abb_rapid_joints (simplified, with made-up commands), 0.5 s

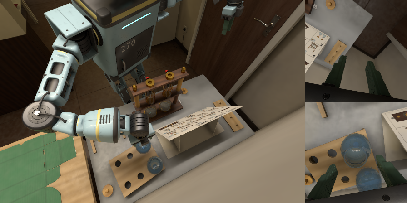R joints 87 56 -90 104 -102 80 -110, 443 -303 911, -1 0 -100, 36 93 -1, 74. L joints 105 75 -69 117 94 -103 42, 400 386 1160, 18 0 -98, 0 100 0, 38. Torso joints 496. Base. Camera 612 -408 1604, -36 37 -86, 72 69 0
T_ROB_R: MoveAbsJ [86.9,55.9,-89.9,104.0,-101.6,80.1,-109.9], v10, fine, tool0;
T_ROB_R: g_MoveTo 74.0;
T_ROB_L: MoveAbsJ [104.7,74.6,-68.8,117.0,93.9,-102.7,42.3], v10, fine, tool0;
T_ROB_L: g_MoveTo 38.0;
Set_torso [496.1];
Set_base [0.0,0.0,0.0];

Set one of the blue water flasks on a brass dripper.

T_ROB_R: MoveAbsJ [85.6,55.4,-90.3,102.9,-102.8,78.6,-110.2], v20, fine, tool0;
